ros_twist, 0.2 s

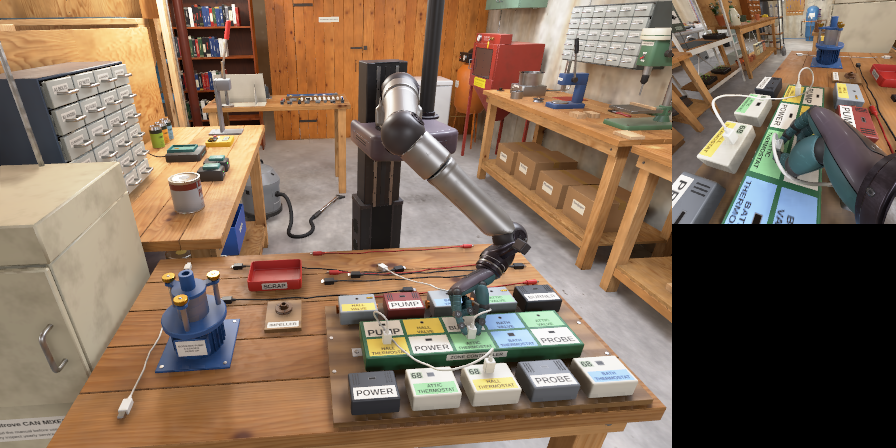R 643 -49 72, 61 -18 -77, -21 -98 6, 4, tips 16 34 124, 16 60 125, 7 45 63, -10 43 56, -22 42 51. Base. Camera 1221 -490 670, -87 21 -45, 25 97 -1

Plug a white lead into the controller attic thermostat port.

twist: {linear: {x: 0.003, y: -0.001, z: 0.001}, angular: {x: 0.00, y: 0.00, z: 0.00}}
gripper: {position: 0.000}
thumb: {thumb_x: -0.014, thumb_y: -0.092, thumb_z: 0.054}
index: {index_x: -0.018, index_y: 0.089, index_z: 0.060}
middle: {middle_x: 0.000, middle_y: 0.000, middle_z: 0.015}
ring: {ring_x: 0.002, ring_y: 0.002, ring_z: 0.016}
little: {little_x: -0.002, little_y: -0.005, little_z: 0.006}
cmd_vel: {linear: {x: 0.000, y: 0.000}, angular: {z: 0.00}}
